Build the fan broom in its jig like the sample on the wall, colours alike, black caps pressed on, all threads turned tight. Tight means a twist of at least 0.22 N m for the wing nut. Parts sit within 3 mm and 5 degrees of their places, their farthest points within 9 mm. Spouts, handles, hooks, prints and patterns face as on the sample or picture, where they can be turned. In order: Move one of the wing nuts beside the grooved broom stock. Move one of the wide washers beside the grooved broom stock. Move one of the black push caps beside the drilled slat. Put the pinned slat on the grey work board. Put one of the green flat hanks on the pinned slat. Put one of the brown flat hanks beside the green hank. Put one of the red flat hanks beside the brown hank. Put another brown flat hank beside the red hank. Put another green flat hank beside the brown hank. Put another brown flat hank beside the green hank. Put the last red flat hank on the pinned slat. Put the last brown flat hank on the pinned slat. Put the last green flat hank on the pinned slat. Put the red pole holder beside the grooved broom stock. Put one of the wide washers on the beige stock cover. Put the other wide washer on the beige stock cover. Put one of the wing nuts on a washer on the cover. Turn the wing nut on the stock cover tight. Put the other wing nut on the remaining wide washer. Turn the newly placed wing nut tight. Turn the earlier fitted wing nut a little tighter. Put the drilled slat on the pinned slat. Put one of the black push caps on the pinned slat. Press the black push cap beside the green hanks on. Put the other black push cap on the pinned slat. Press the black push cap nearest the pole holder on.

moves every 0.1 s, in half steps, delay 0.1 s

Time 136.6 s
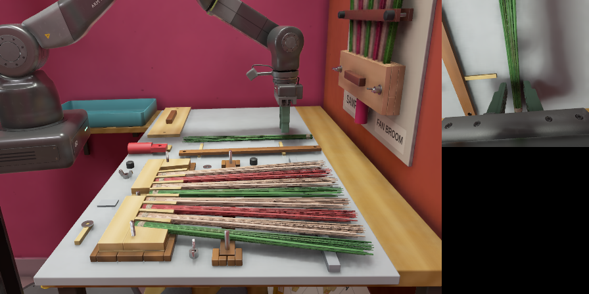C519 R541574490501600500505500600028e469457494

R500520498
R498516500
R498508500
hold
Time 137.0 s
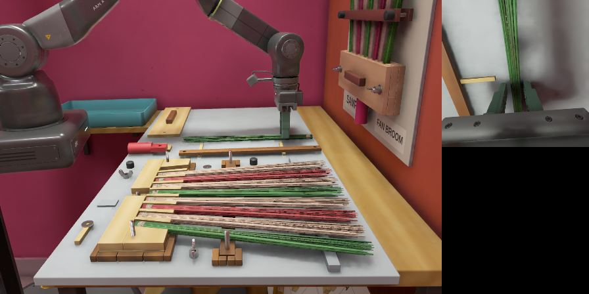C519 R541578490500600500505500600028e470459494

hold
hold
R498498500500500500472
hold
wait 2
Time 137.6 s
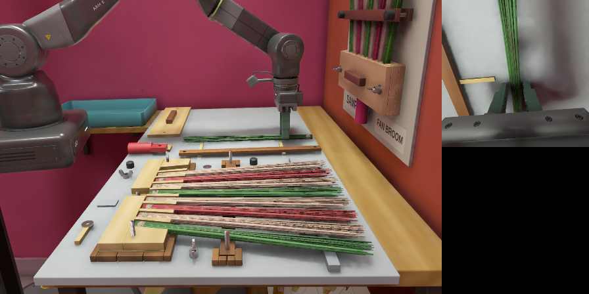C519 R541578490500600500505500600018e470459494

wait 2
R498488500
R498472500
R491452494500508500500
R481438485502524500500
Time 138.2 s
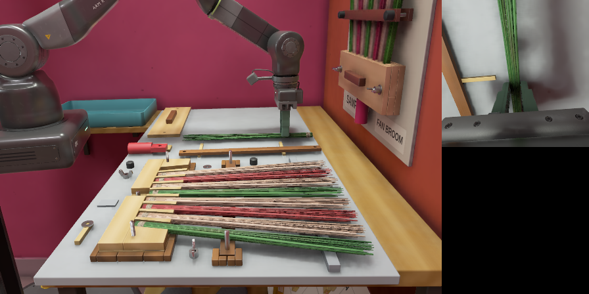C519 R541575490501600500506500600018e468455494

R468440471501544502500
R455460458500564502500
R447480450500574502500
R445492447500578500500
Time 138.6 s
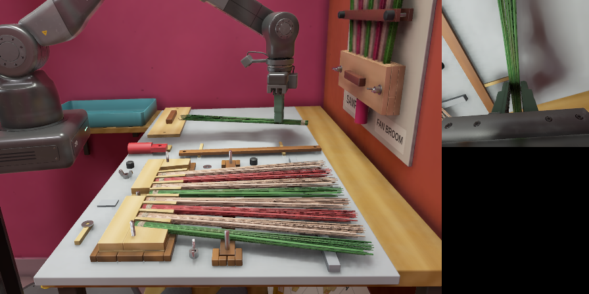C519 R534565483500600500542500591018e462445489

R447496450500578500500
R445498449500578502500
R445498449500576502500
R447498450500576500500
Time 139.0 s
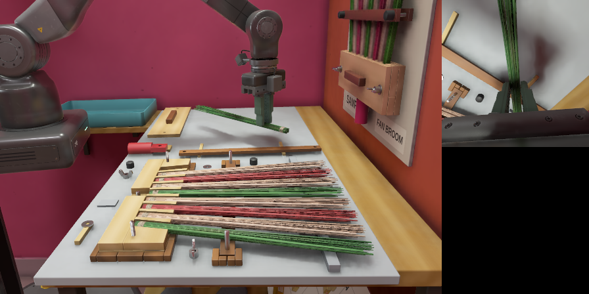C519 R522564472500600500585500553018e457439483

R447498450500578500500
R445500449500578502500
R445498449500578502500
R447498450500576500500
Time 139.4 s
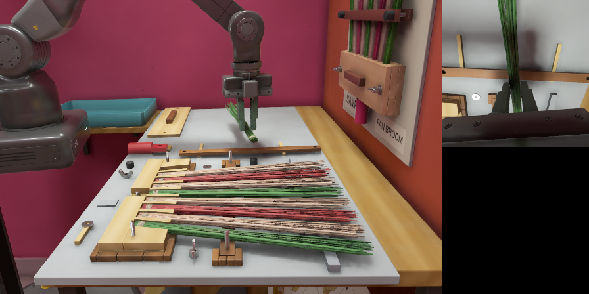C519 R511564461500600500600500498018e453434477

R447498450500576500500
R444498451500578500500
R444498451500578502500
R447498450500578502500
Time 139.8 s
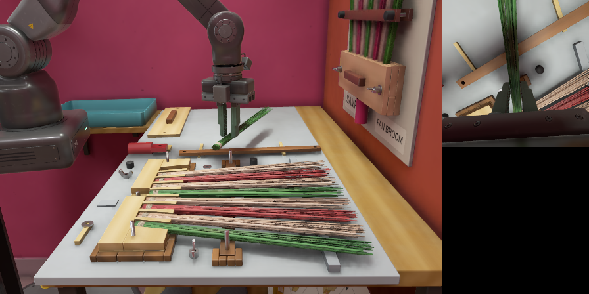C519 R500564450500600500582500443018e448430471

R449500450500576500500
R448502452498572500500
R452506459500566500500
R461512466500556500500
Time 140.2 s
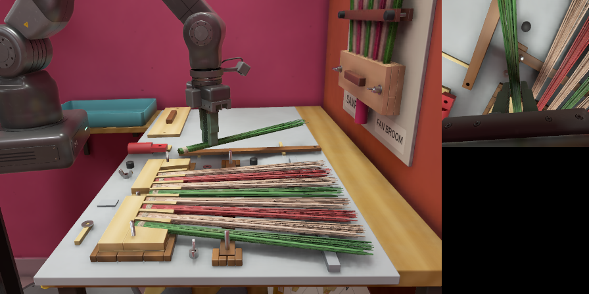C519 R489565440499600500540500409018e444428464

R471518474500540500500
R479524484500526500500
R487520493500514500500
hold
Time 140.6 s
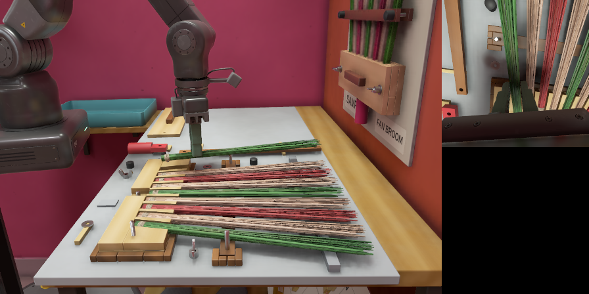C519 R483569435499600500514501401018e446430461

hold
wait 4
R500498502
hold
hold
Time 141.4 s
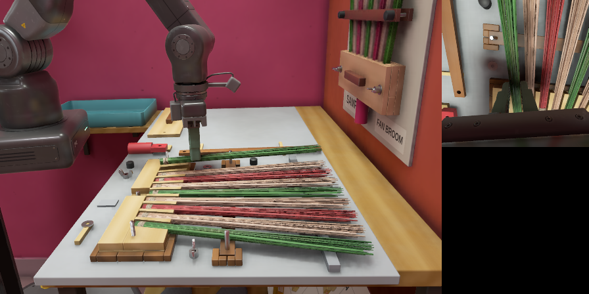C519 R483570435499600500513500401018e446430461

R498498501
hold
R498504501500500502500
R498510501499500504500
R500512502499500504500
R500510502
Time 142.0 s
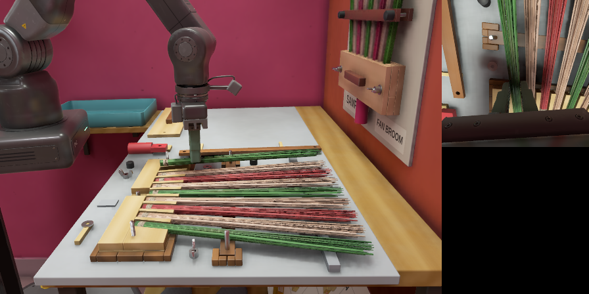C519 R483572435497600500513500401018e448432461

R498510500
R498510500
R498506501
R498502501
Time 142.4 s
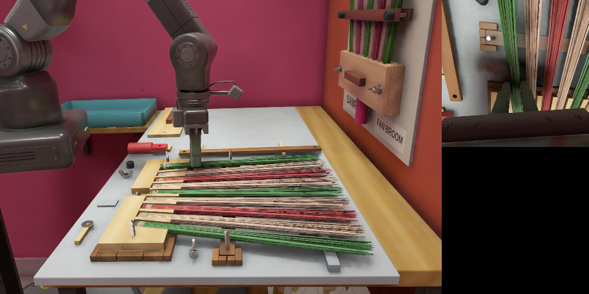C519 R483574435497600500513500401018e450433461

hold
hold
R498498501500500500510
hold
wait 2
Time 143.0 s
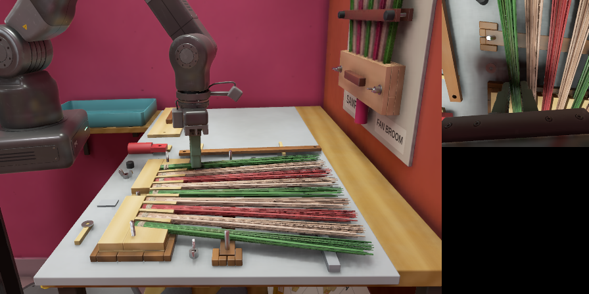C519 R483574435497600500513500401020e450433461

hold
hold
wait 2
R498492501500500500511
R495482503
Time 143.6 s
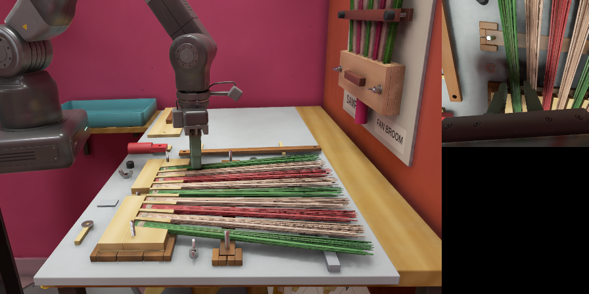C519 R483573435497600500513500401028e449433461

R483466516498502500500
R469454533499506498500
R449460557500508498500
R434476574500510498500
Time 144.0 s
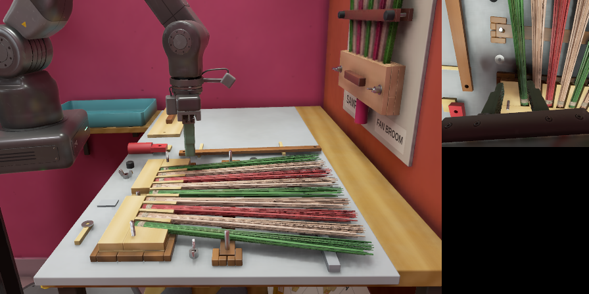C519 R477566442498600500510500400039e441426466

R426488582500512498500
R423496584500512498500
R423500584500512498500
R426504582500512498500
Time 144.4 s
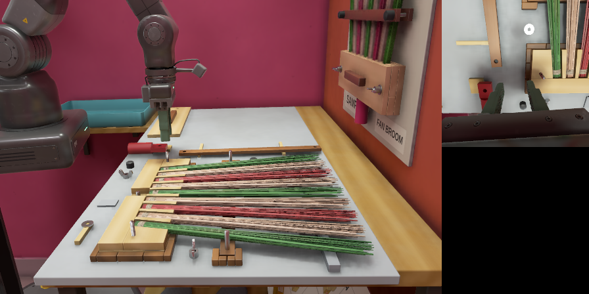C519 R462565460499600499501499400039e433419477

R434510572502510500500
R446516559502508500500
R463522540
R478524523500504498500
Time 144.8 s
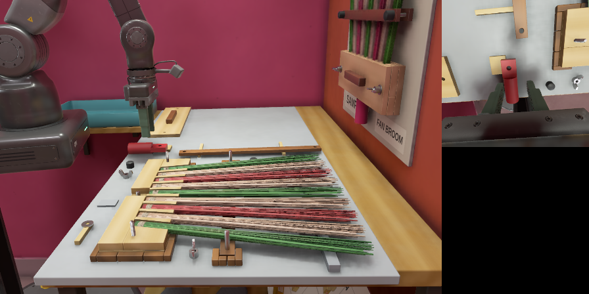C519 R450568473500600500495500400039e432419486

R489516510
hold
hold
hold
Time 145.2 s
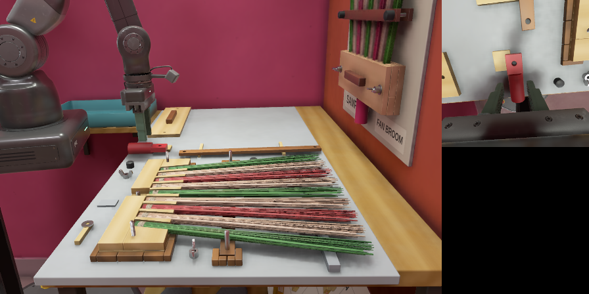C519 R449570474501600500494500400039e435421488

hold
hold
R500500498
hold
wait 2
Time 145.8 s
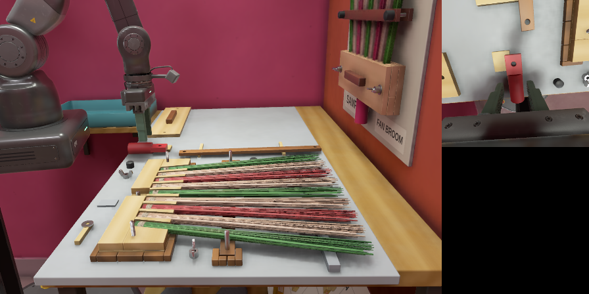C519 R449570474500600500494500400039e435421488

R498520500
R498540500
R500546500
R500538500
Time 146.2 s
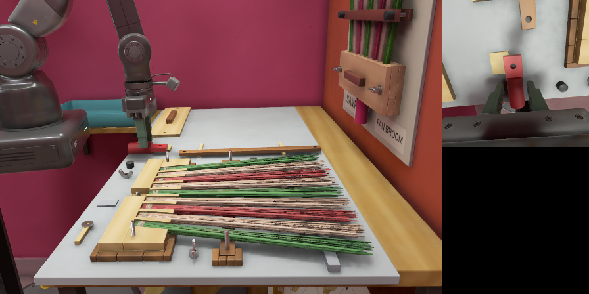C519 R449577474500600500494500400039e443427489

R498522500
hold
hold
hold
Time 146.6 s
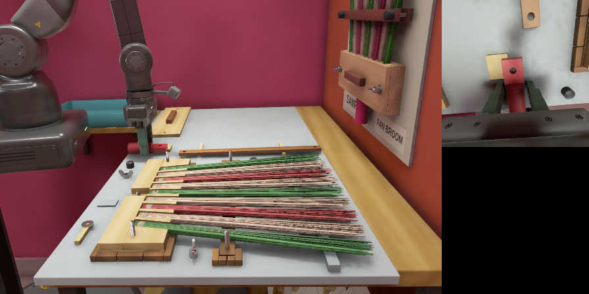C519 R449579474500600500494500400039e447430490

R498498500500500500461
hold
hold
hold
hold
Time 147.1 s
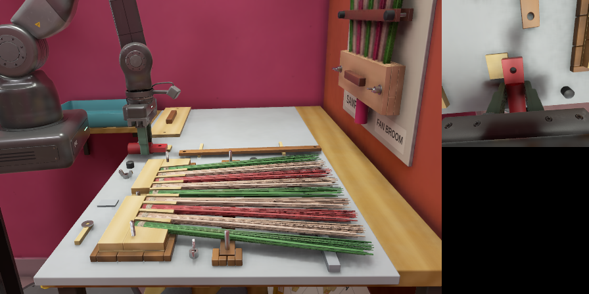C519 R449579474500600500494500400029e446430490

hold
R500482500
R500450500
R497438479
R496452443
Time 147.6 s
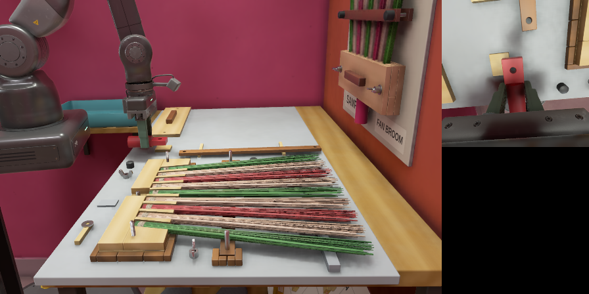C519 R449571472501600500494500400029e437422487

R500476411
R502490395
R501496391
R499498388
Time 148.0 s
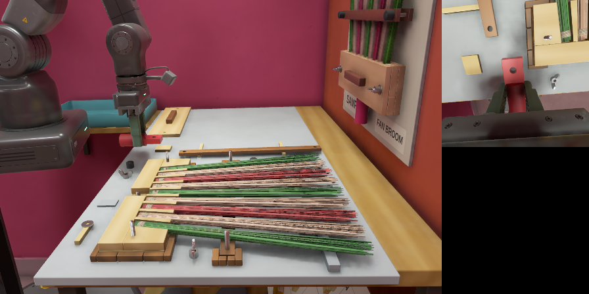C519 R449568452500600501494501400029e433420470

R499500388498498500500
R499500388
R499502390
R499502390
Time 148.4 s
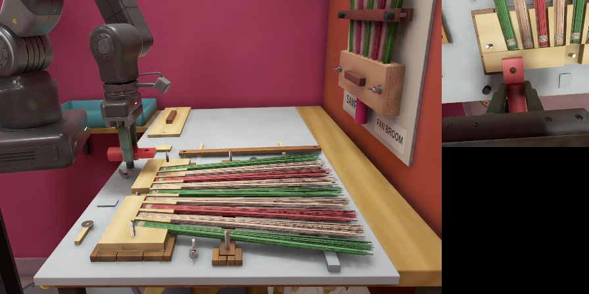C519 R449568428501600501495501400029e432422453

R499506397
R500512411
R500518434
R498520458
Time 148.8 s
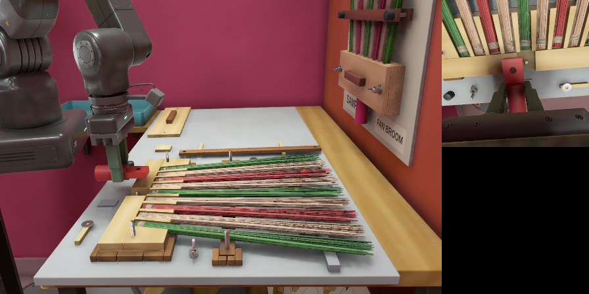C519 R449570409501600501495501400029e432426440

R499516479
R500508494
hold
hold
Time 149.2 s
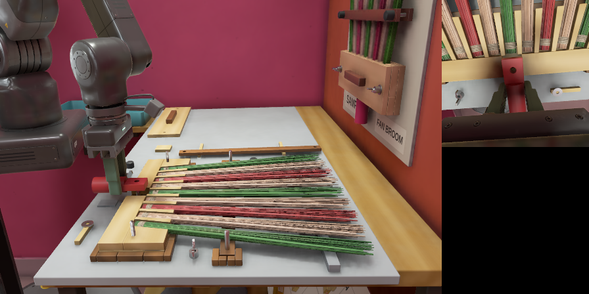C519 R449573406501600500495500400029e433428438

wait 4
R499498504
hold
hold
hold
R498506501
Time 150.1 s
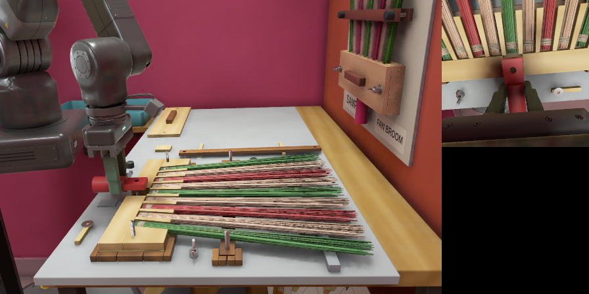C519 R449573406501600500495500400029e433428438

R498514501500500498500
hold
hold
hold
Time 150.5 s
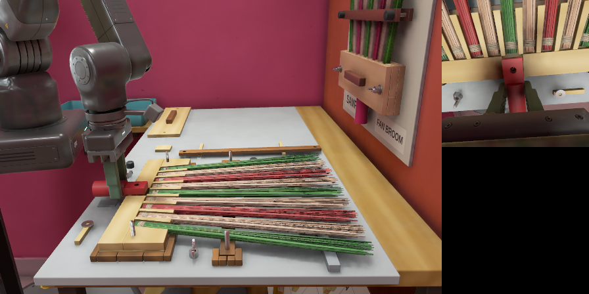C519 R449575406501600500495500400029e434429437

hold
R500504502
R500510502
R500508500
hold
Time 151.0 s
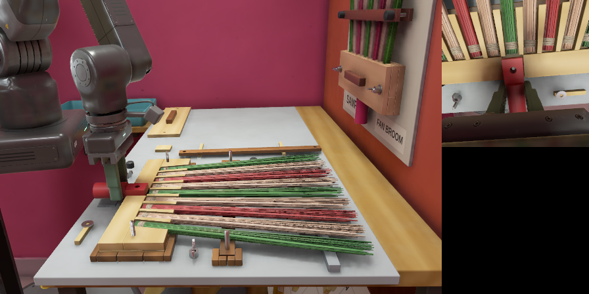C519 R449576406501600500495500400029e435431436

hold
hold
R498506501
R498512501
R500512502
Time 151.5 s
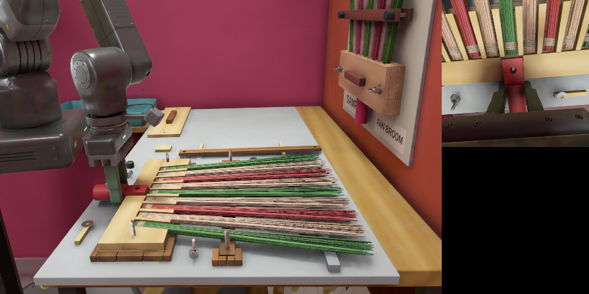C519 R449578406501600500495500400029e436432435

R500506502
hold
hold
R500502502500500500510
R500502502500500500508
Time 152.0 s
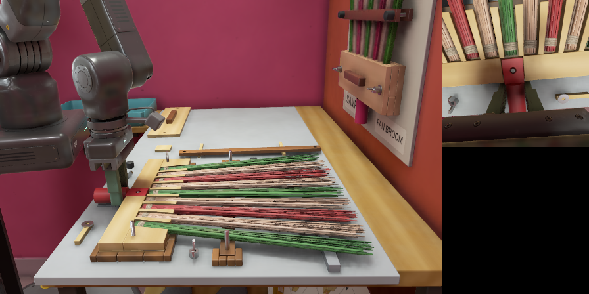C519 R449578406501600500495500400029e437432435

hold
hold
hold
hold
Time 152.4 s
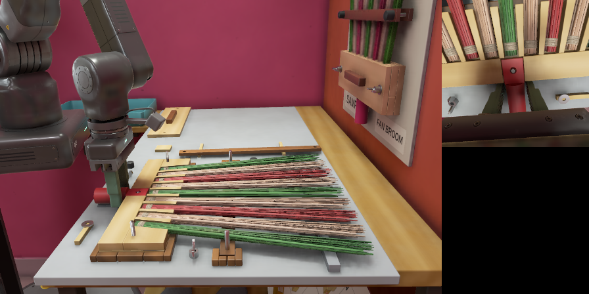C519 R449579406501600500495500400037e437433435

R498482501
R498452501
R498442524500508500500
R501454562500520500500
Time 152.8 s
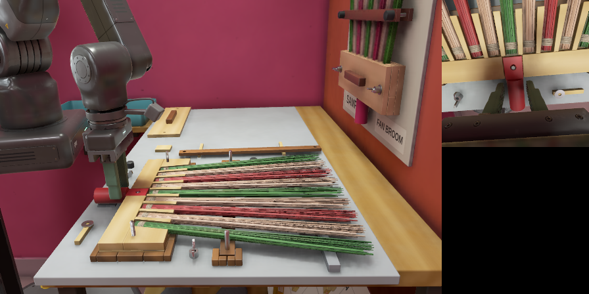C519 R449571408501600500492500400037e432427439

R507474597500530500500
R506488617500536500500
R506496625500538500500
R505498627500540500500
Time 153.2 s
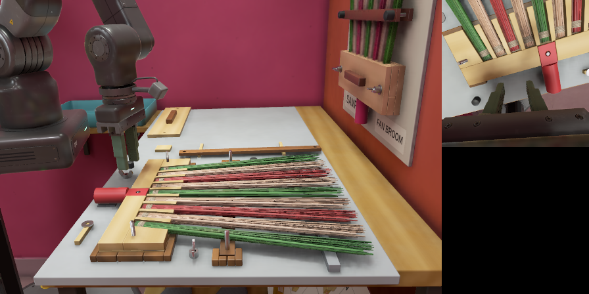C519 R450568431501600499468500405037e432422456

R505500627500540500500
R505500627502540499500
R505500627502540499500
R505500627502540500500
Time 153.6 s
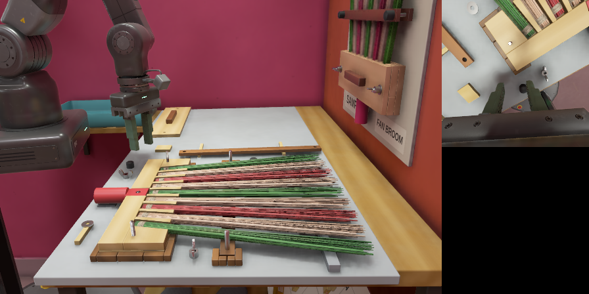C519 R452568457501600499442500419037e434420475

R505500627502540500500
R506500625502540499500
R506500625502540499500
R505500627502540500500
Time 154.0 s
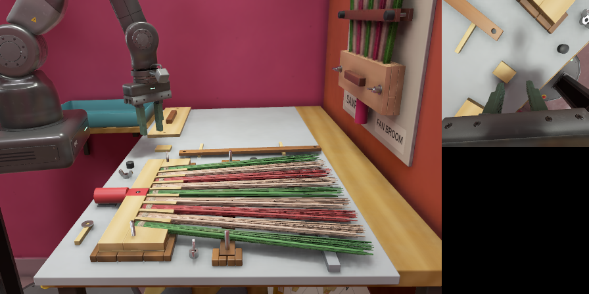C519 R453568484501600499421500439037e431420495

R507500628502540500500
R507500628502538500500
R507500628502538500500
R507500628502540500500
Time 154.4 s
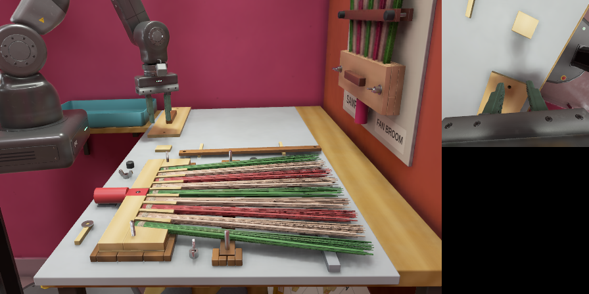C519 R455568511500600499407500464037e426421511

R506500625502540499500
R507500621502538499500
R506502609502534500500
R506506592502530500500
